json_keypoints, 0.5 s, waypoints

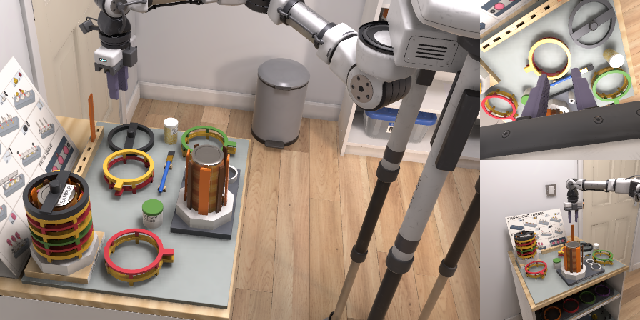R 814 -30 241, -1 1 -100, -23 -97 -1, 31. Base. Camera 470 1077 1005, 3 -77 -64, -99 -11 8
{"arm": {"points": [815.2, -31.7, 361.1, 820.3, -5.5, 241.4, 808.7, -55.1, 240.9]}, "base": [0.0, 0.0, 0.000]}

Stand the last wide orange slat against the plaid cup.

{"arm": {"points": [900.5, -76.0, 342.4, 900.3, -49.8, 222.6, 900.4, -100.8, 222.3]}, "base": [0.0, -0.1, 0.000]}
